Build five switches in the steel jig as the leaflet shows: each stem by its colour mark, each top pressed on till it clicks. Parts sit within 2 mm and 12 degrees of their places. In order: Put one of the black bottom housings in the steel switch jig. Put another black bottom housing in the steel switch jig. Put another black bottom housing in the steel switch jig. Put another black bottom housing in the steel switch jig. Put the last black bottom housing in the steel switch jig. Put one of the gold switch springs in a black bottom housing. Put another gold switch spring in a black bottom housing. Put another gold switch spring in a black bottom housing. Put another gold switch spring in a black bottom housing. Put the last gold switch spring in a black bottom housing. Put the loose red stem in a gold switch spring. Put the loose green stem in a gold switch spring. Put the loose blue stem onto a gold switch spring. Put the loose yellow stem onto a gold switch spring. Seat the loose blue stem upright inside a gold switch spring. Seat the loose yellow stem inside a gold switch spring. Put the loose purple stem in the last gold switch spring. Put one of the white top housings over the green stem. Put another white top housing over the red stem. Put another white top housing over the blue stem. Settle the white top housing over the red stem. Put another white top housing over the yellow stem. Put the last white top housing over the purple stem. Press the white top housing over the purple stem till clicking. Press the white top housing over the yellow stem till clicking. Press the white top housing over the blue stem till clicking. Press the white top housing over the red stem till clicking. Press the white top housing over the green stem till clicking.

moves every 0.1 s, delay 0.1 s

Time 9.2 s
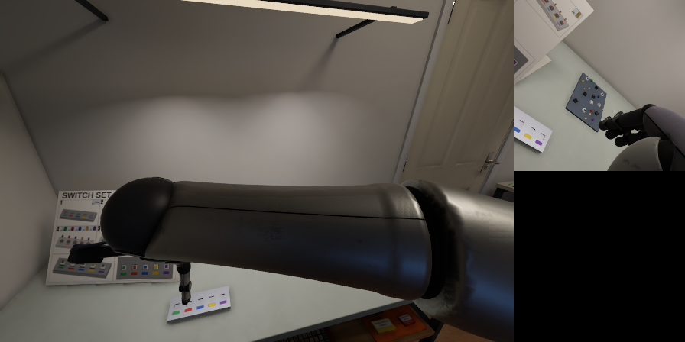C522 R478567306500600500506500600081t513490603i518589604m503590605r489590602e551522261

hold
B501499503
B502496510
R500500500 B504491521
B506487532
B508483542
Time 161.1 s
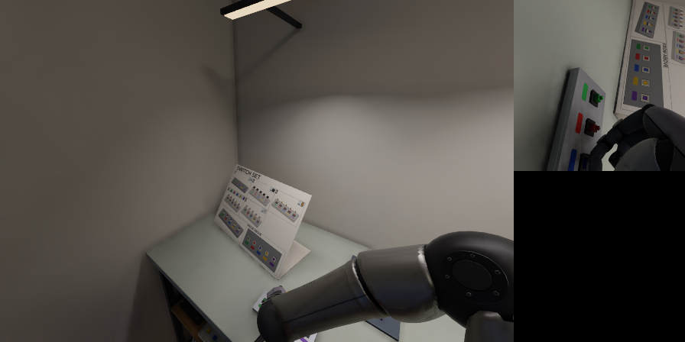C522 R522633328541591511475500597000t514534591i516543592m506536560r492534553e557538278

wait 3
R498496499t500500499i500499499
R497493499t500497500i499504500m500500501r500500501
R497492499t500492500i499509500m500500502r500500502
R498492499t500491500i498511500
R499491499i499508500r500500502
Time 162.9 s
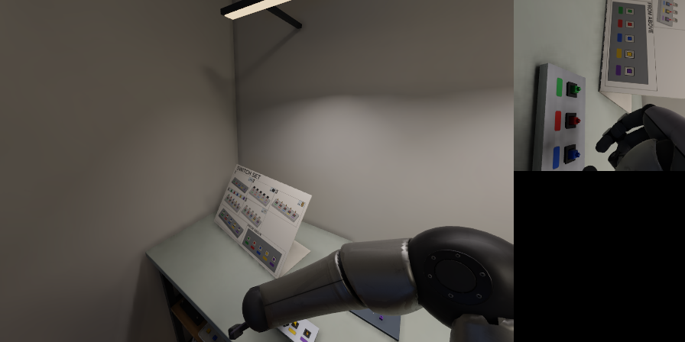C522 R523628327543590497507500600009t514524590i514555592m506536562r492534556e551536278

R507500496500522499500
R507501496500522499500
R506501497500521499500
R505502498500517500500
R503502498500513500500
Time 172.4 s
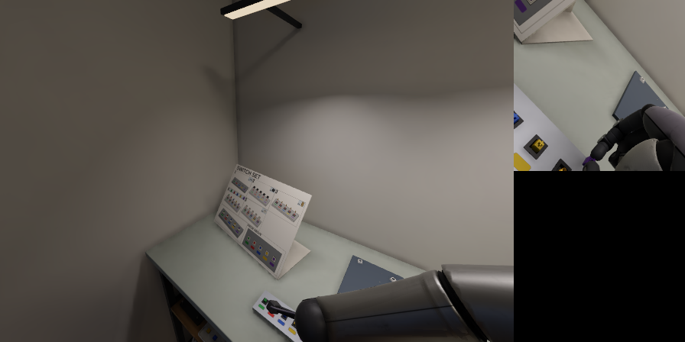C522 R538629319496600504561499579000t515528590i516544591m506536561r492534554e575536269

R498505500
hold
hold
hold
R498500499500498500500
R498500499500497500500
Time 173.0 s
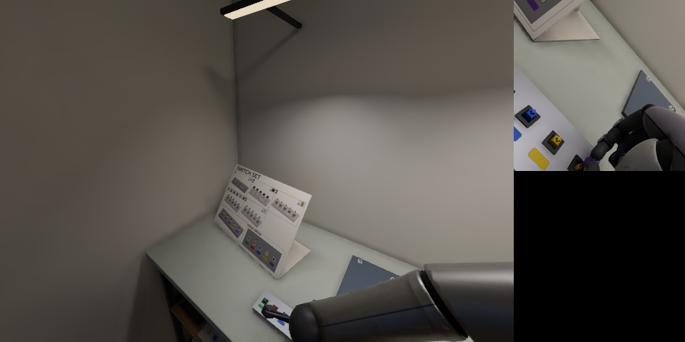C522 R537631319495600504561500579000t515528590i516544591m506536561r492534554e573537271

R498500499
R499501500
R499502500
R499503500
hold
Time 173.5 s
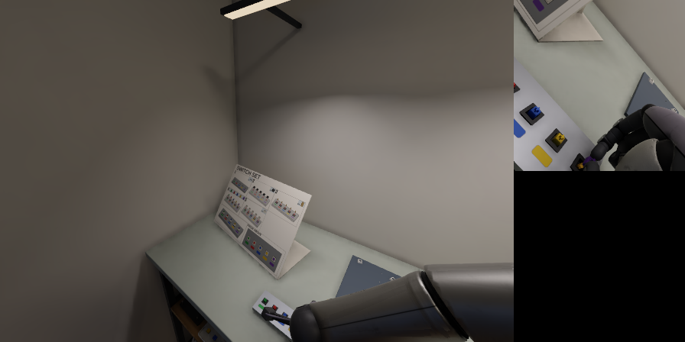C522 R536632319495600504559500581000t515528590i516544591m506536561r492534554e573537271

R498501499
R498501499
R498501498
hold
hold
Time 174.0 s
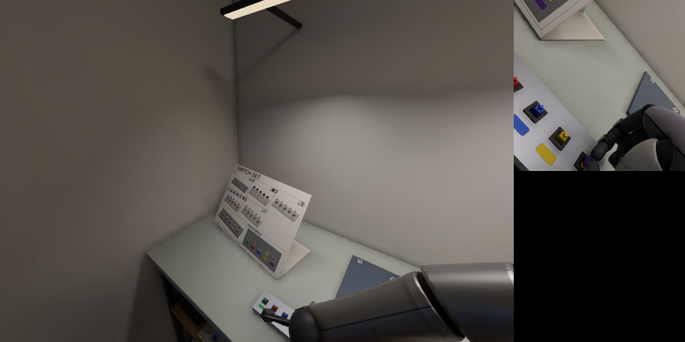C522 R536633318495600504559500581000t515528590i516544591m506536561r492534554e573538272

hold
hold
R499499500499500500500
R499498500499500499500
R499494500t500499500i500501500
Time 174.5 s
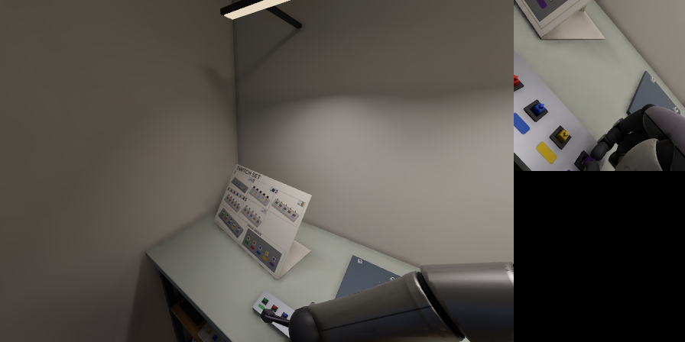C522 R536633318495600503559500581000t515528590i516544591m506536561r492534554e573538272

R501490501501500500500t500497500i500502500
R510486505501499501500t500496500i500504500
R521485510t499491501i498512500m500500501r500500501
R537488517500497500500t499487501i498517500
R549492523500495500500t499491500e535508478
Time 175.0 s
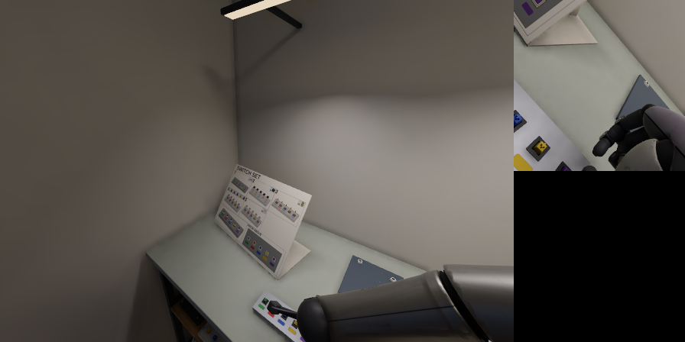C522 R540628321495600504558500581010t514522591i515552591m506536561r492534554e576536268

R556496527500494500500i499508500e537513478
R560498529500494500500e534515480
R561499529500494499500e528515483
R561499529500494499500
R561500529501494499500
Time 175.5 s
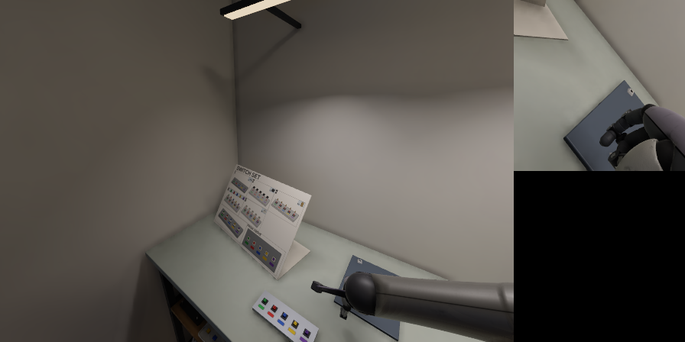C522 R565627333494600503551501586022t514515591i514563591m506536562r492534555e590541260

R561501529501494500500
R556505526501494499500
R549509523500495499500
R534512516
R520512510
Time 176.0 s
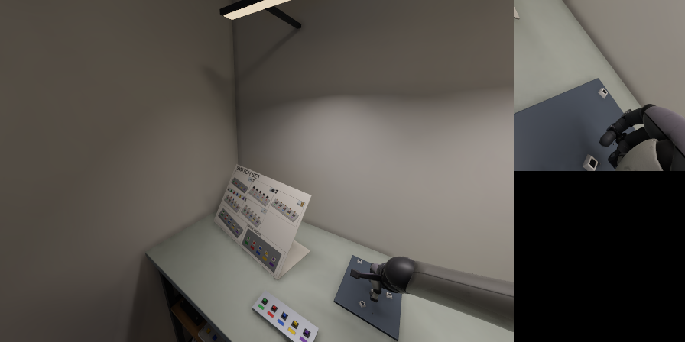C522 R587629344494600502544500590022t514515591i514563591m506536562r492534555e596548258

R508508504
hold
hold
hold
hold
hold
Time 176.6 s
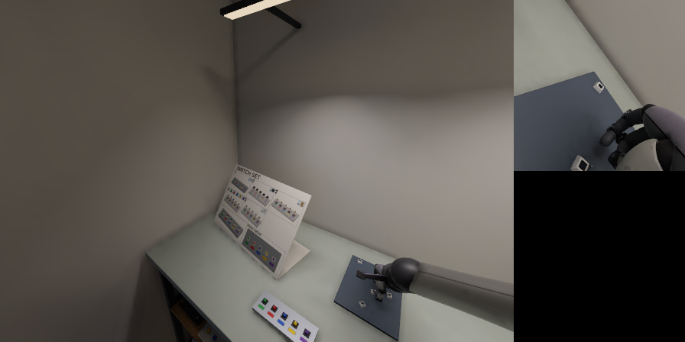C522 R593633347495600502543500590022t514515591i514563591m506536562r492534555e596550260

hold
R498499500
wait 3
R499503499t500504500i500496500e503505500
R499507499t500505500i500495500
R499510500i501495500
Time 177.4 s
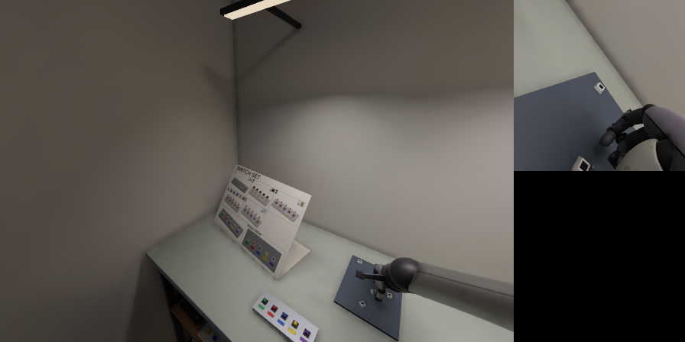C522 R593633347495600502543500590021t514516591i514562591m506536562r492534555e597551261

R499509500t501503500i501495500
R499507500i501495500
R499504499t500502500i500495500
R499502499t500503500i500495500
Rt500503500i500495500
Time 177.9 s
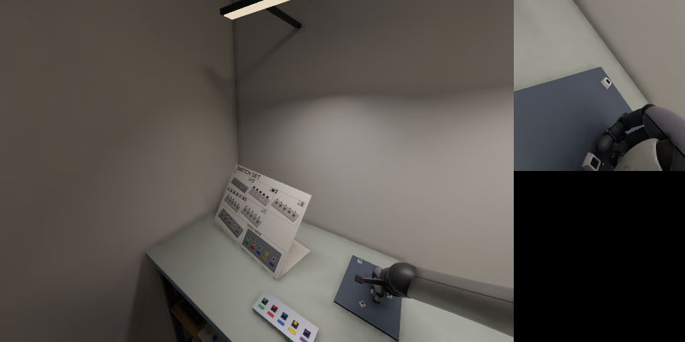C522 R593636347495600502543500590012t514521591i515554591m506536562r492534555e597553262

Rt500504500i500495500
Rt500504500i500495500
Rt500504500i500495500
Rt500500499i500499500
Rt500501498i500497498
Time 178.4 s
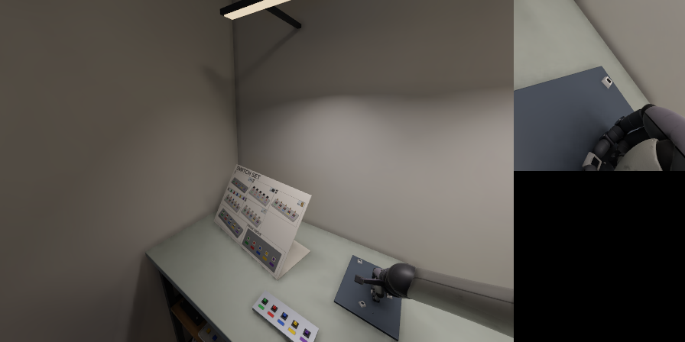C522 R593637347495600502543500590005t514525591i515548592m506536562r492534555e597553262

Rt501502498i501497498m500500498r500500498
Rt501504499i501496498m500500497
Rr500500498
R499499500m500500497r500500498
R499498500m500500497r500500498
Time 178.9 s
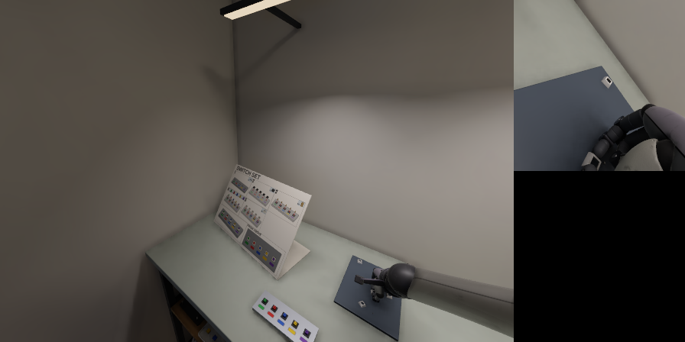C522 R593637347495600502543500590005t515525591i516548592m506536560r492534553e597553262

R499494500
R499489499r500501498
R494483499
R484478498
R470478497500501500500
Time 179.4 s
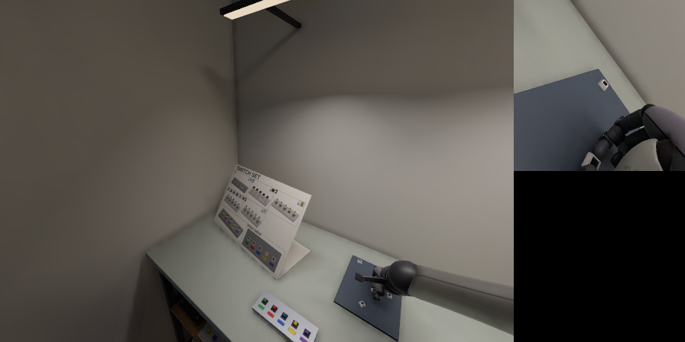C522 R592634347495600502543500590005t515525591i516548592m506536556r492535550e597551261

R453481495500503500500
R441488494500505500500e479482511
R433493494500506500500e474484517
R431497494500506500500
R431499493500506500500
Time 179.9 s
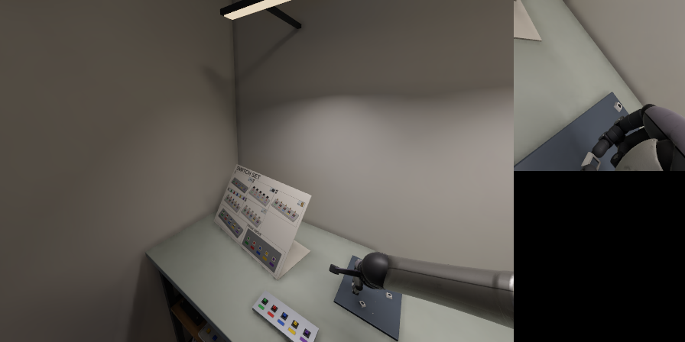C522 R573627345495600503548500588005t515525591i516548592m506536556r492535550e590544263

R431500493500506500500
R430500492500507500500e459492524
R430500493500507500500
R430499493500507500500
R431500493500506500500
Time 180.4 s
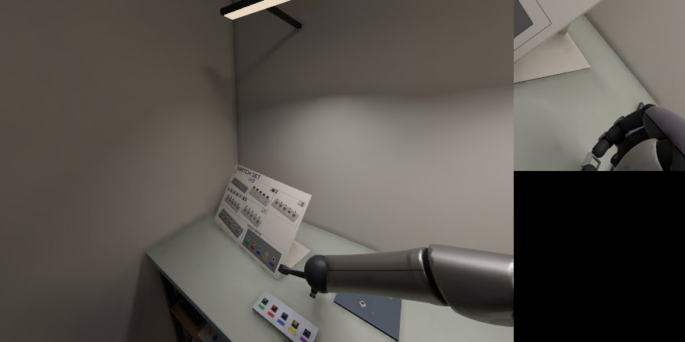C522 R543627342495600503556500583005t515525591i516548592m506536556r492535550e572539274

R431501493500506501500e452503519
R437503493500505501500e456507517
R447506494500504501500e462509514
R462509495e470509511
R478511497500501500500e481508508
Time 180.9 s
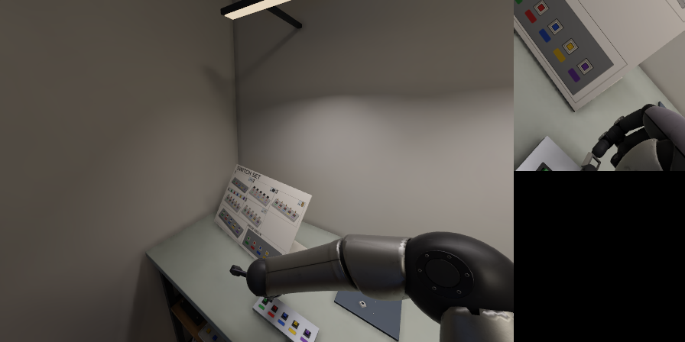C522 R516628339495600504563500578005t515525591i516548592m506536556r492535550e552540281

R490509499e490506505
R497506499e496504503
hold
hold
hold
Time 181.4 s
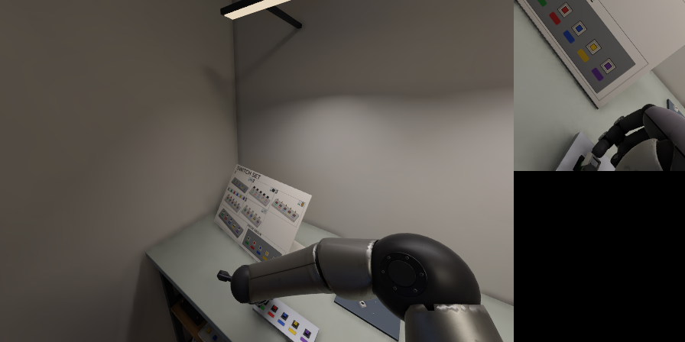C522 R510632338495600504564500577005t515525591i516548592m506536556r492535550e547543283

hold
hold
R500499500
R501499500
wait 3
R500502500500498500500
R500504500500496500500
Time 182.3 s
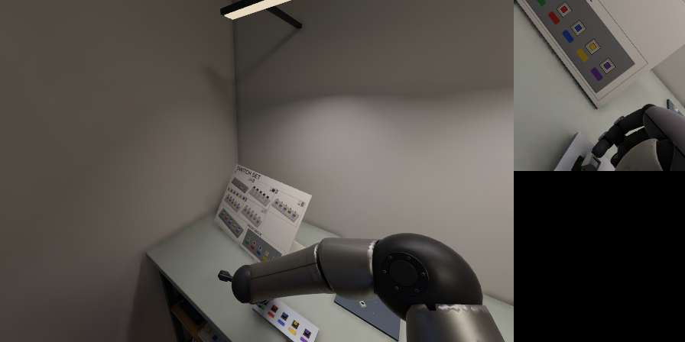C522 R510632338495600504564500577005t515525591i516548592m506536556r492535550e547543283

R500505499
R499505499500498500500
R499504499
R499504499
hold
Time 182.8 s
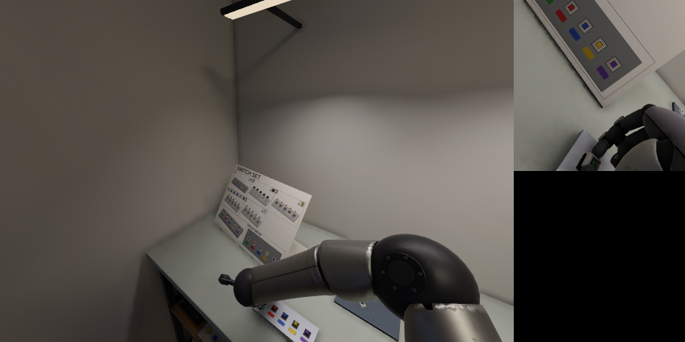C522 R510634338495600504561500579005t515525591i516548592m506536556r492535550e547543284

hold
hold
hold
Rt499502499i500498499
R500498500500500499500t499500500i500499500
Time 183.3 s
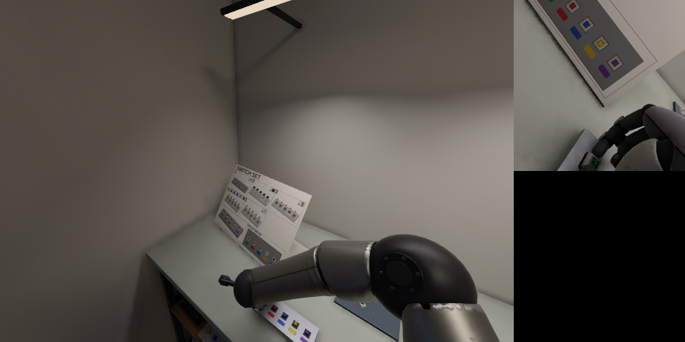C522 R510634338495600504561500579005t515525591i516548592m506536556r492535550e547544284

R500494500t500498500i500502500
R501489500500500500500t500497500i500503500
R509484500t500494500i499509500m500500501r500500501
R520482500t499489500i498514500m500500503r500499503
R537485501500499500500t499493499m500500504r500499504e532490488
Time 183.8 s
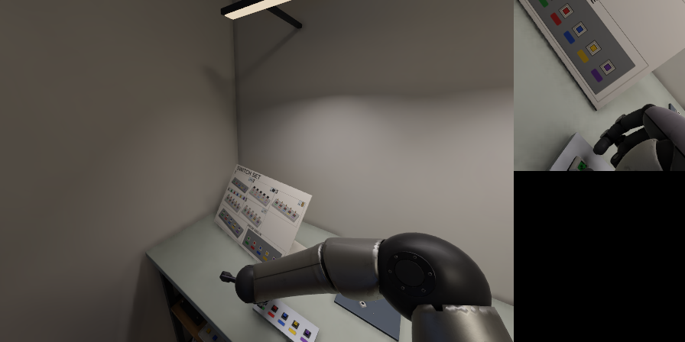C522 R512631338495600504561500579012t514520591i515553592m506536557r492535550e548542283

R550489502500498500500m499500504r500499504e541492485
R560494503500497500500e546495483
R563496503500497500500t500501500m500500502e546497481
R564498502500497500500r500500501e546500480
R564499502500496500500e544503478
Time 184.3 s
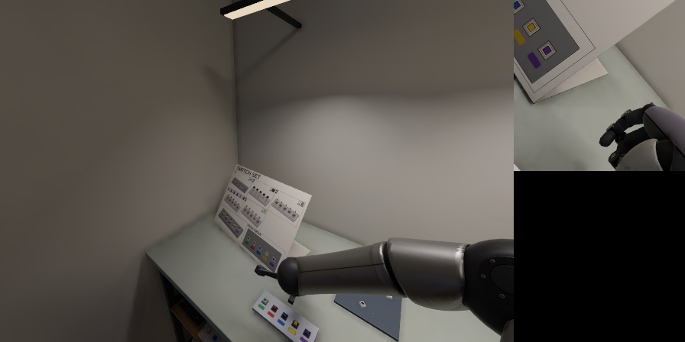C522 R535627340495600503558500581022t514515590i514563592m505536562r492534555e565539276

R564500502500496500500e542505477
R564500503500496500500e540507476
R564499503500496499500e537509476
R564500503500496499500e535511476
R564499503
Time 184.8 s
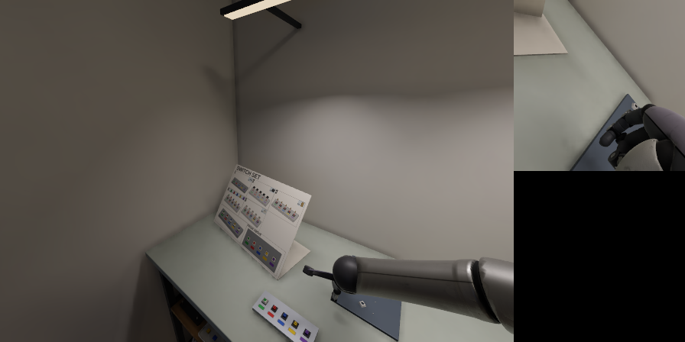C522 R563627342494600503553501585022t514516590i514563592m506536562r492534555e583541267

R564500502500497500500
R563500503501497500500
R563502503501496499500
R557505503e520519487
R549509502
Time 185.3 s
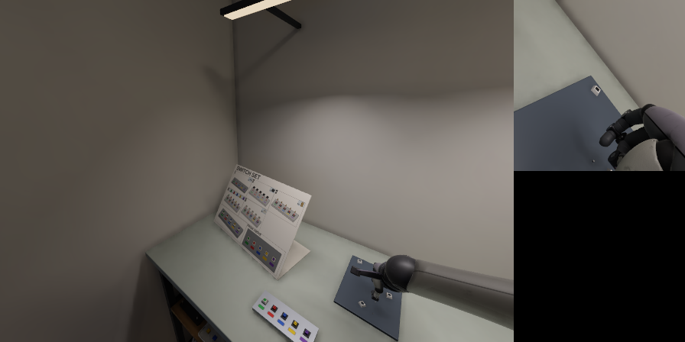C522 R591628344494600503548500588022t514516590i514563592m506536562r492534555e595546258

R533512501
R519512500
R507508500500500500500
hold
hold
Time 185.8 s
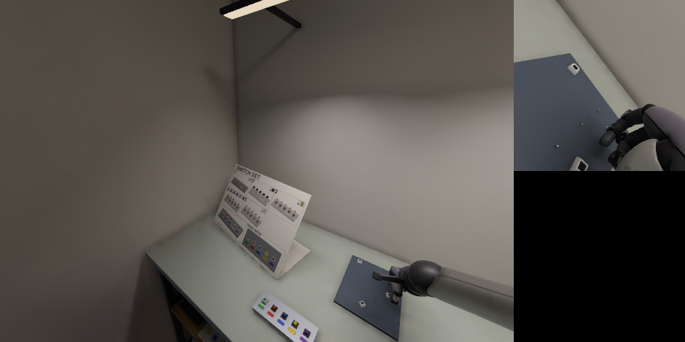C522 R603632344495600503548500588022t514516590i514563592m506536562r492534555e600552256

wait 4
R498499500
hold
hold
hold
R499503499t500504500i500495499
R498508498t500505500
